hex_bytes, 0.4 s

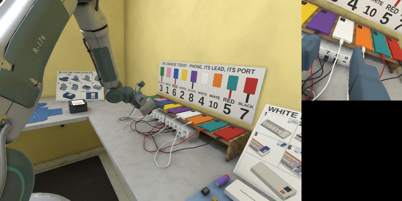R 61 229 700, 82 36 44, 50 -12 -85, 50. Base. Camera 426, 1 28 96, 100 -4 0

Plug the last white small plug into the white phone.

7FD7FC80C80080080070D800800800
